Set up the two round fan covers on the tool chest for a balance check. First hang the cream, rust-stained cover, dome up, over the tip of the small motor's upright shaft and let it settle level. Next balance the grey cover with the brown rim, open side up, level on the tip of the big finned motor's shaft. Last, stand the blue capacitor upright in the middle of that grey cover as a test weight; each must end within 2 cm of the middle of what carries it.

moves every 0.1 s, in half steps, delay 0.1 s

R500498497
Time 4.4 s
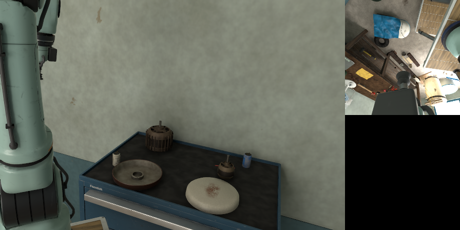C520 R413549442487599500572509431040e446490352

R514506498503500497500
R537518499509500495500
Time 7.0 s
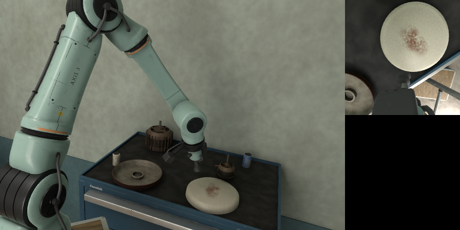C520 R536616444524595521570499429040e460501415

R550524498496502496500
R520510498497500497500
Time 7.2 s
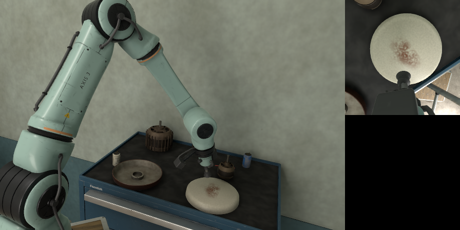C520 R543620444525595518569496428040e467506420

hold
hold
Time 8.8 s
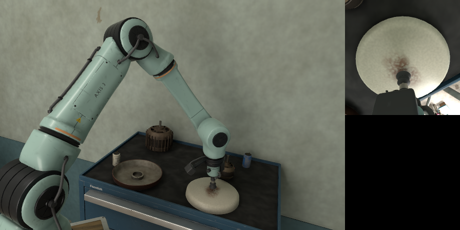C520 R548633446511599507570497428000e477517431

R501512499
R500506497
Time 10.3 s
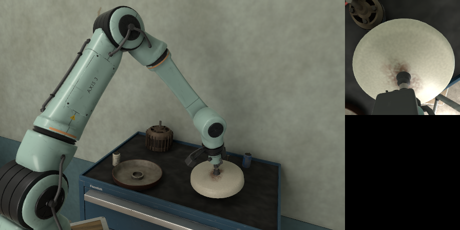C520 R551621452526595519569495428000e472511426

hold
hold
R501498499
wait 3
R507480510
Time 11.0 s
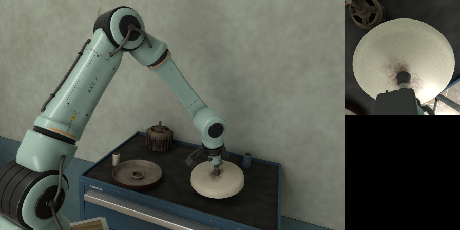C520 R551622452526595519569495428000e472512426

R513460523501498499500
R520444539501494499500
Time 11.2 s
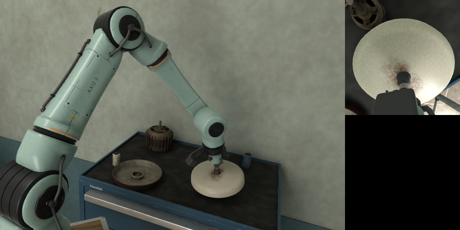C520 R552620453526595519569495428000e472511426

R528438553501492499500
R536454568501494499500
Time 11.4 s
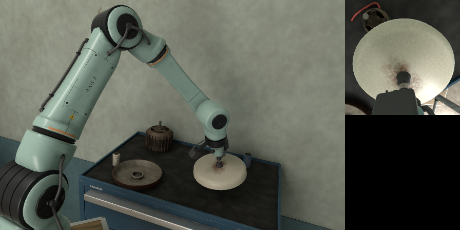C520 R554614457526594520571495430000e470511426

R541474577500494500500
R538490574494494508500
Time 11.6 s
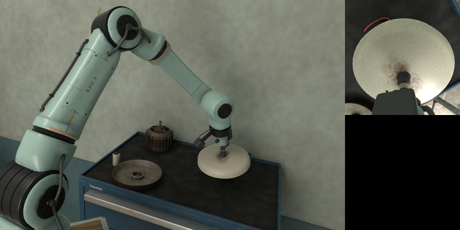C520 R558609465526594521573495431000e471513428

R533498562487494518500
R525516548482494522500
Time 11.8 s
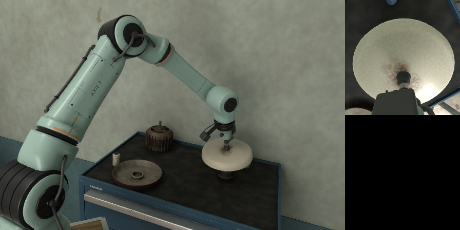C520 R562608473523596519574495433000e474518433

R517534533484496521500
R509540516491498511500
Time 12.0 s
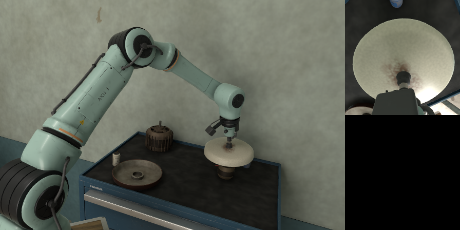C520 R565610479514598512576497435000e480525437

R503534503498498504500
R499516499
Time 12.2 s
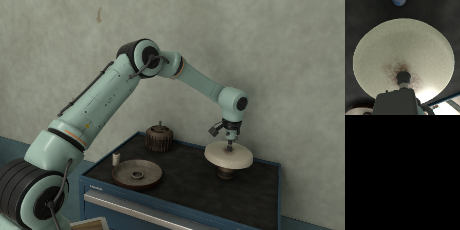C520 R567615481509599508577498436000e484531440

hold
R500496497
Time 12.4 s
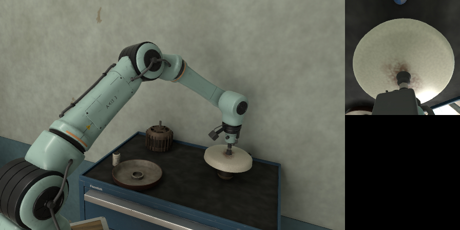C520 R566617482508599508577499436000e485532441

hold
hold
R497496497499500499500
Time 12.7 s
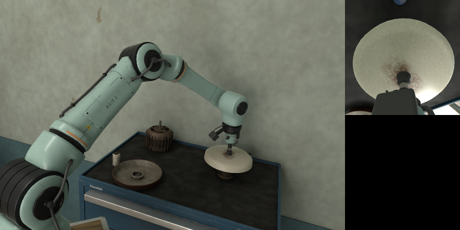C520 R567618482508599508577499436000e485532441

R497500497499500499530
R499500496
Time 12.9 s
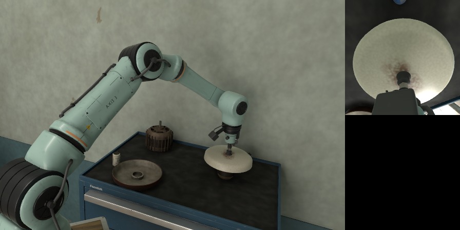C520 R566618481508599507577498436000e485532441

hold
hold
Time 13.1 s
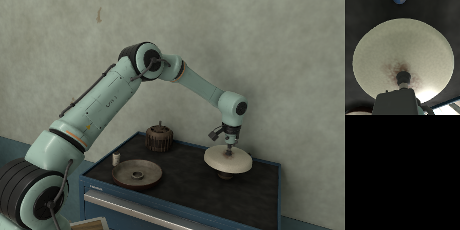C520 R567618481508599507577498436040e484532441

R497496497
R497482497
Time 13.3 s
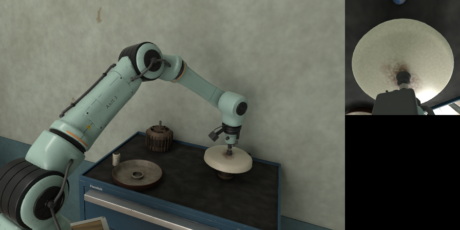C520 R567618481508599507577498436040e484532441

R494470497
R475464493503500497500
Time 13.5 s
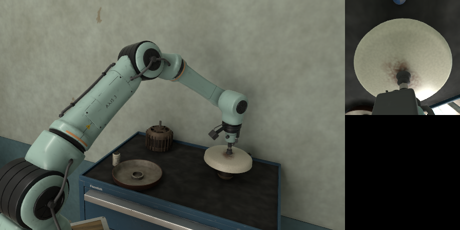C520 R566616481509599507577498436040e484531440

R451468488506498495500
R424486483510498490500e431442485
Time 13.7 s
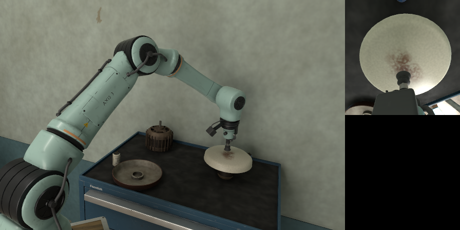C520 R563612481510599509577498437040e481528439

R405510479513498488500
R393518476515498486500
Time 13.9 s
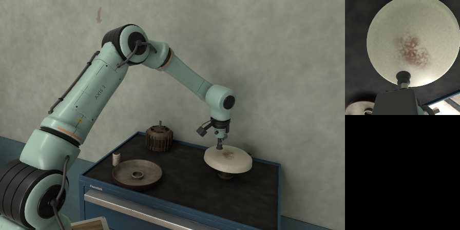C520 R553612479514598514578498437040e474522437

R392518475515498486500
R391520476512496492500
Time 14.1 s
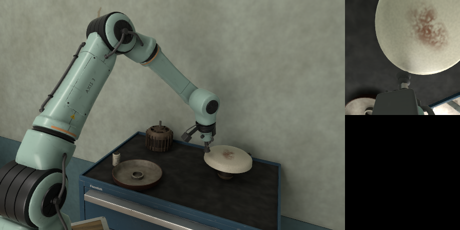C520 R542614476519596519578497438040e465515434

R393520476507496496500
R393520476506496500500
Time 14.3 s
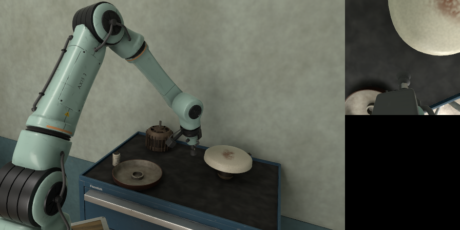C520 R530617474521595524579498439040e458510430

R391520476
R393518476503498503500
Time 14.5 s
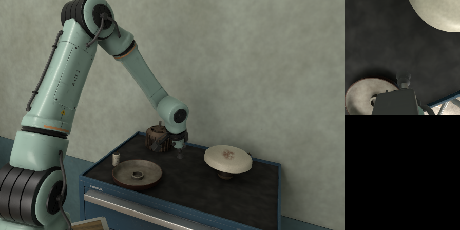C520 R518619471521594526580499440040e453506427

R392518477501496504500
R393520476500496506500
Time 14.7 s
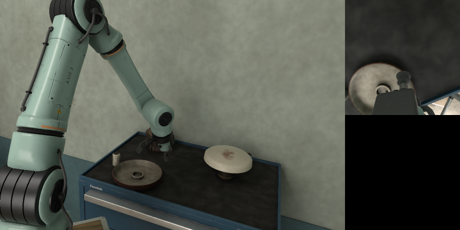C520 R506622469520594527580500440040e447504425

R396520476501496507500
R407516479500496508500
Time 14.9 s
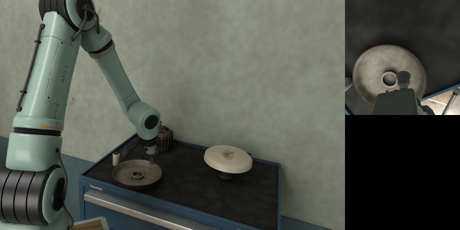C520 R494624467517595527581502442040e442502422

R427512483497498508500
R458506490
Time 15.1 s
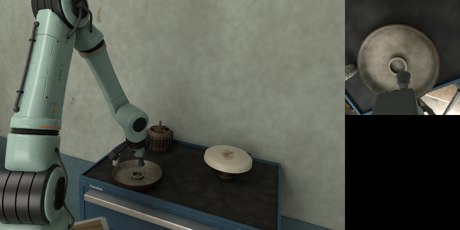C520 R484626465514595527582504443040e439501420

hold
hold
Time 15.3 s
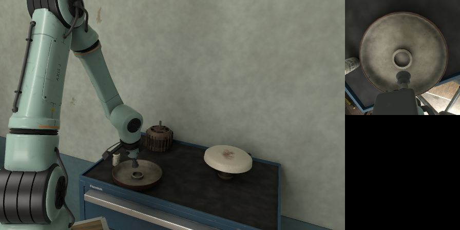C520 R481627464513596526582505443040e437500420

hold
R501510504490500507460
R504522510480500511500
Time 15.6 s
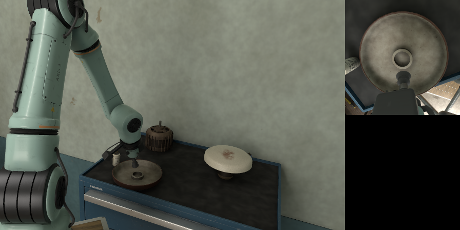C520 R481627464513596526582505443040e437500420

R508536512478500509500
R508546512484500506500
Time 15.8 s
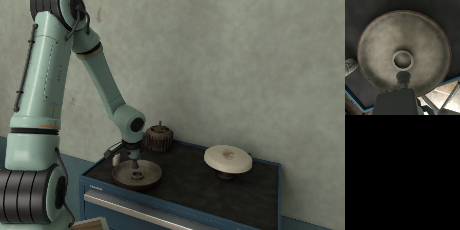C520 R481629465509598519582504443040e437503425

R505544509491500505500
R504534504
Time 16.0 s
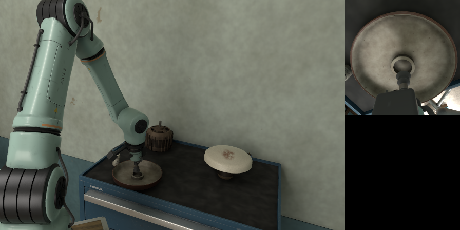C520 R482635467506599512582502442000e438508432

R501522501
R499512499
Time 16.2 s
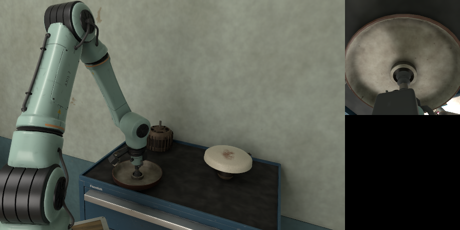C520 R483639468505599511581502442000e440511435

R499506499
hold
